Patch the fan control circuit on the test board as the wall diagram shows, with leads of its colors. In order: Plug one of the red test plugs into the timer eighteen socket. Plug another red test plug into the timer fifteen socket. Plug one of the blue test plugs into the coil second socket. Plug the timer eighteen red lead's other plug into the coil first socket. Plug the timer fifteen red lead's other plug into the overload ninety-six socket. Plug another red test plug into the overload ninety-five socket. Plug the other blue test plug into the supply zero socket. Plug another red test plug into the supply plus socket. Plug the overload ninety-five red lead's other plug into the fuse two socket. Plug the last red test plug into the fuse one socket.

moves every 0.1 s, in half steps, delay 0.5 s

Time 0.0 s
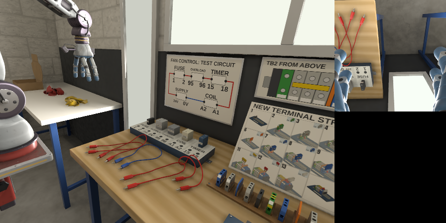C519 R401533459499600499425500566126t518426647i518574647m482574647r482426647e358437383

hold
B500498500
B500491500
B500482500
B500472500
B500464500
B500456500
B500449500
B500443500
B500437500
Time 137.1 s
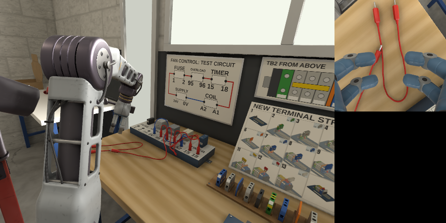C519 R443589427464593493479500598037t519473631i518527631m482526631r482474631e457509340

R498516497498498504500
hold
hold
hold
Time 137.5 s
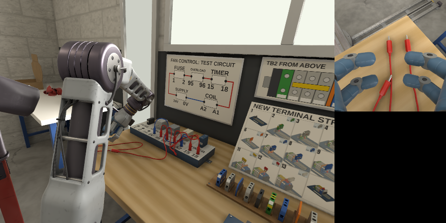C519 R435593420433571481472499596037t519473631i518527631m482526631r482474631e461511347

R489510498t500503500i500496500m500496500r500503500
R477522494t500505500i500495500m500495500r500505500
R461532492i500495500m500495500r500505500
R453538491500498500500t500503500i500495500m500495500r500505500
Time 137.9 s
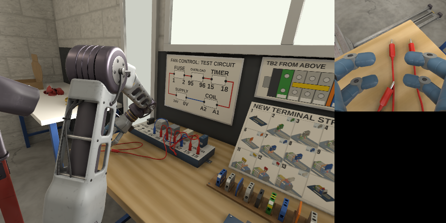C519 R434597419429567478470500595037t519473631i518527631m482526631r482474631e462512350

R455542489t500502500i500495500m500495500r500505500
R463538491t500502500i500495500m500495500r500505500
R475528495t500503500i500495500m500495500r500505500
R488518496t500504500i500495500m500495500r500505500
R496510498502500499500t500504500i500495500m500495500r500505500
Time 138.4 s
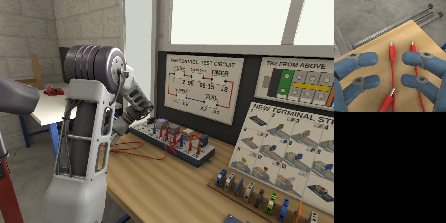C519 R430601418429567478470500595029t519478631i518523631m482522631r482478631e460512351

Rt500504500i500495500m500495500r500505500
Rt500504500i500495500m500495501
Rt500504500i500495500m500495501r500504501
Rt500504500i500495500m500495501r500504501
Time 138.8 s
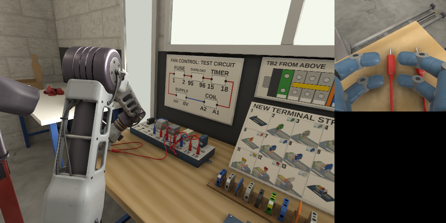C519 R422608416429567477469500595022t519480631i518518631m482517631r482483631e458513353

Rt500505500i500495500m500495501r500504501
Rt500505500i500496500m500501500r500499500
Rt500505500r500499500
Rt500505500
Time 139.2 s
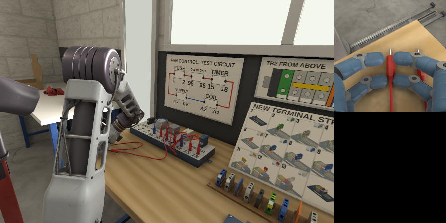C519 R421609416429567478469499595011t519485631i518512631m482512630r482487630e458513353

Rt500501498i500496498m500496499r500504499
Ri500496497
Rt500501498i500495497m500494499r500505499
hold
